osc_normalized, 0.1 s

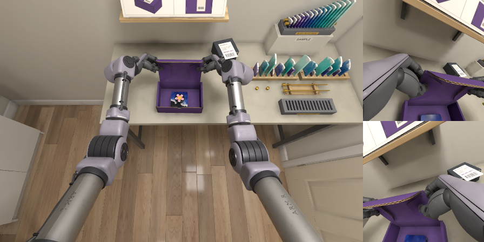R 734 -80 1023, 9 82 -56, 97 -19 -13, 3, tips 15 39 122, 21 56 124, 5 58 124, -12 62 121, -30 56 109. L 739 97 1023, 5 -83 -56, -98 -15 14, 2, tips 15 -39 123, 21 -55 124, 5 -57 124, -12 -59 121, -30 -54 110. Base. Head 0 69. Camera 216 0 1661, 36 0 -93, 0 -100 0

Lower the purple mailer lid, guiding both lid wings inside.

[0.000, 0.000, 0.000, 0.000, 0.000, 0.000, 1.00, -0.003, -0.012, 0.009, -0.001, 0.012, 0.008, 0.000, 0.000, 0.000, 0.000, 0.000, 0.000, 0.000, 0.000, 0.000, 0.000, 0.000, 0.000, 0.000, 0.000, 0.000, 1.00, -0.006, 0.015, 0.005, -0.001, -0.008, 0.009, 0.000, 0.000, 0.000, 0.000, 0.000, 0.000, 0.000, 0.000, 0.000, 0.000, 0.000, 0.000, 0.000, 0.000]
